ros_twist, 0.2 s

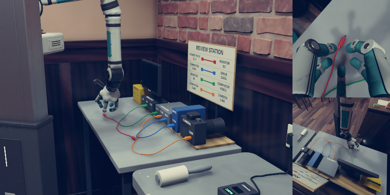R 439 -191 69, 47 38 -80, 41 -89 -18, 39, tips 0 -27 147, 26 -9 146, 16 22 147, -16 22 147, -26 -8 147. Base. Camera -1182 -823 550, 94 24 -24, 25 -97 -1

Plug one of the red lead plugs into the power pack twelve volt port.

twist: {linear: {x: 0.071, y: 0.055, z: -0.055}, angular: {x: 0.00, y: 0.00, z: 0.00}}
gripper: {position: 0.039}
thumb: {thumb_x: 0.000, thumb_y: 0.000, thumb_z: 0.000}
index: {index_x: 0.000, index_y: 0.000, index_z: 0.000}
middle: {middle_x: 0.000, middle_y: 0.000, middle_z: 0.000}
ring: {ring_x: 0.000, ring_y: 0.000, ring_z: 0.000}
little: {little_x: 0.000, little_y: 0.000, little_z: 0.000}
cmd_vel: {linear: {x: 0.000, y: 0.000}, angular: {z: 0.00}}
